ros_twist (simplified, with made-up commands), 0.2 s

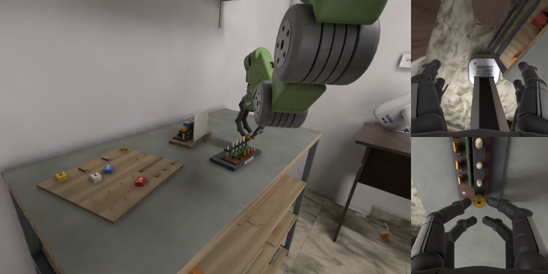R 130 -686 75, -3 -5 -100, 87 -49 0, 25, tips 18 -21 147, 18 21 147, -18 13 144, -18 -13 144. L 452 78 190, 0 0 -100, 0 -100 0, 126, tips 18 74 147, 18 -74 147, -18 -74 147, -18 74 147. Base. Camera 190 102 357, 13 -92 -37, -99 -16 6

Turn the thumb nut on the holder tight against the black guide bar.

right_twist: {linear: {x: 0.037, y: -0.006, z: -0.001}, angular: {x: 0.01, y: 0.00, z: 2.12}}
right_gripper: {position: 0.025}
right_thumb: {thumb_x: 0.000, thumb_y: 0.000, thumb_z: 0.000}
right_index: {index_x: 0.000, index_y: 0.000, index_z: 0.000}
right_middle: {middle_x: 0.000, middle_y: 0.010, middle_z: 0.006}
right_ring: {ring_x: 0.000, ring_y: -0.007, ring_z: 0.006}
left_twist: {linear: {x: 0.000, y: 0.000, z: 0.000}, angular: {x: 0.00, y: 0.00, z: 0.00}}
left_gripper: {position: 0.126}
left_thumb: {thumb_x: 0.000, thumb_y: 0.000, thumb_z: 0.000}
left_index: {index_x: 0.000, index_y: 0.000, index_z: 0.000}
left_middle: {middle_x: 0.000, middle_y: 0.000, middle_z: 0.000}
left_ring: {ring_x: 0.000, ring_y: 0.000, ring_z: 0.000}
cmd_vel: {linear: {x: 0.000, y: 0.000}, angular: {z: 0.00}}
